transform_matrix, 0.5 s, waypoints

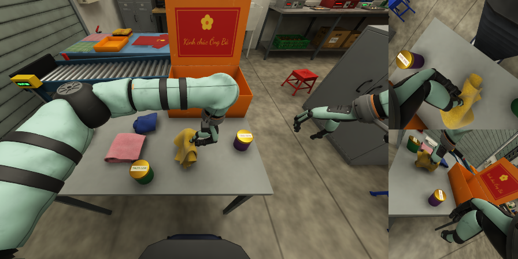R 461 -344 160, 0 -1 -100, 71 71 -1, 30, tips 13 18 104, 18 61 105, 4 61 105. L 461 -6 103, 2 71 -70, 3 70 71, 2, tips 11 -24 105, 18 -39 105, 4 -39 105. Base. Head 0 36. Camera 212 -2 474, 64 0 -77, 0 -100 0
right matrix: -0.708 0.707 -0.004 0.461 0.707 0.708 -0.006 -0.344 -0.001 -0.007 -1.000 0.160; gripper: 0.030; thumb: 0.013 0.018 0.104; index: 0.018 0.061 0.105; middle: 0.004 0.061 0.105
left matrix: -0.999 0.026 0.018 0.461 0.031 0.699 0.714 -0.006 0.006 0.714 -0.700 0.103; gripper: 0.002; thumb: 0.011 -0.024 0.105; index: 0.018 -0.039 0.105; middle: 0.004 -0.039 0.105
base: 0.000 0.000 0.000
head: 0.001 0.621

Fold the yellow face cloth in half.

right index: 0.017 0.061 0.105
left matrix: -0.999 0.031 0.027 0.457 0.041 0.667 0.744 -0.028 0.005 0.745 -0.667 0.087; gripper: 0.000; thumb: 0.018 -0.066 0.082; index: 0.014 -0.014 0.088; middle: 0.005 -0.025 0.097
